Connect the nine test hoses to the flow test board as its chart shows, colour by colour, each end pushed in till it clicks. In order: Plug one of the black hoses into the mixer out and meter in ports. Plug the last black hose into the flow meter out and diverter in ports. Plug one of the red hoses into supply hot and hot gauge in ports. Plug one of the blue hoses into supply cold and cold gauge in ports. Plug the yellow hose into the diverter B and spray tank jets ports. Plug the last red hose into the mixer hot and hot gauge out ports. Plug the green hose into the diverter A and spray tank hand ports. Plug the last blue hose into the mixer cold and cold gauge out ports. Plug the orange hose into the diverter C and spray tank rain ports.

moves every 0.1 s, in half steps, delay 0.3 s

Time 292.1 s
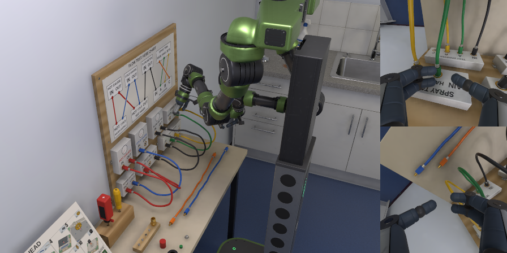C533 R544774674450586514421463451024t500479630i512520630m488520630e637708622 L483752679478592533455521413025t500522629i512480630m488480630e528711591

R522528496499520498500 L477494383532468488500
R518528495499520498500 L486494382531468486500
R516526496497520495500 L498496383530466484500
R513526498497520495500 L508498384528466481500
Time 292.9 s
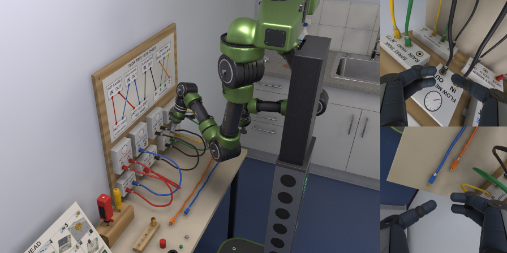C533 R552785673455586523412462472024t500479630i512520630m488520630e638707623 L476750642469578555491555417025t500522629i512480630m488480630e537724552

R504526499496524491500 L558524392511462476500
R502526501496524491500 L564532391507460477500
R500524500496524491500 L568542395500460477500
R498524501496524493500 L567550396493460479500
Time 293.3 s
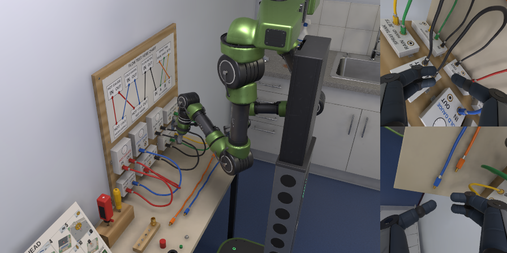C533 R553789673462588527408465484024t500479630i512520630m488520630e635710627 L483751623467575557516564425025t500522629i512480630m488480630e548724535

R496524501496524493500 L565558398487462482500
R494524500497524495500 L558566398482464484500
R494522500497524495500 L552572398477464487500
R493522502497524497500 L543576400474466490500
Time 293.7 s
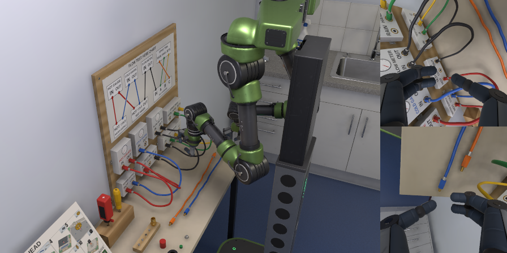C533 R553793673470591530405470498024t500479630i512520630m488520630e630713629 L494759605464579549541561432025t500522629i512480630m488480630e559720521

R491522504494524498500 L535580400469468493500
R491522504494524498500 L526584401468468497500
R489522503494524498500 L515590404465466498500
R488522505496524499500 L503594409467464499500
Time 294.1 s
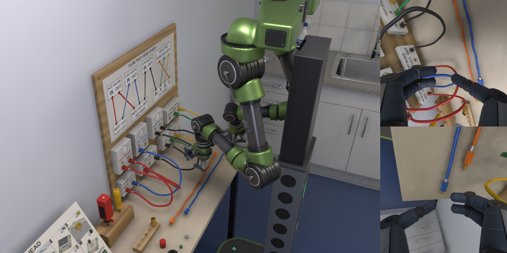C533 R552797674477592532405472512024t500479630i512520630m488520630e625716631 L502771588461587530558549435025t500522629i512480630m488480630e565716512

R486520506496522499500 L488594420472462496500
R483518508498522499500 L476592433476460495500
R484516506498520499500 L463586448484460491500
R484514506500518500500 L457576463490460491500
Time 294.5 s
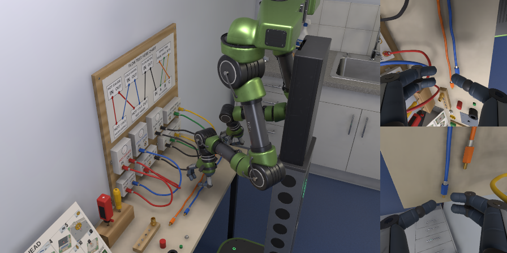C533 R550801674482593533407473526024t500479630i512520630m488520630e620718632 L504786571459591505571536440025t500522629i512480630m488480630e567716513

R488510505498514499500 L459558476496466491500
R491506504 L468540487500474494500
R496502501500504500500 L481522493
R500500500
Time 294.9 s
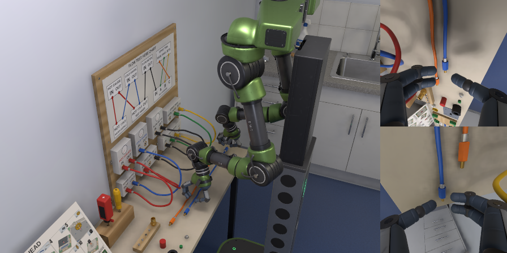C533 R548804675486593534411474536024t500479630i512520630m488520630e615720633 L498800562464593488585527455025t500522629i512480630m488480630e565719524

hold
hold
hold
hold
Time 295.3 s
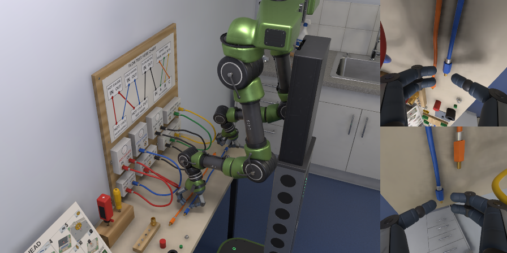C533 R547804676487593534412474539024t500479630i512520630m488520630e614720633 L495804561467593485589525462025t500522629i512480630m488480630e564721528

hold
hold
R500500500 L501500502
hold
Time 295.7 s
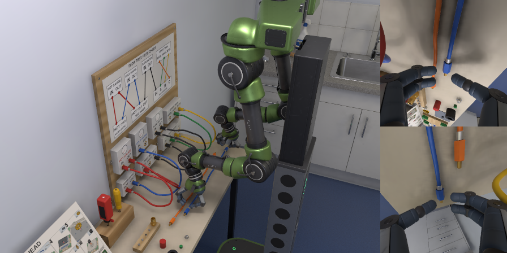C533 R547804676487593534412474539024t500479630i512520630m488520630e614720633 L495804561467593485589526462025t500522629i512480630m488480630e564721528

L501500502
hold
hold
R499508502499502498500 L500508500501500498500
R499516502498502493500 L500516500500502494500
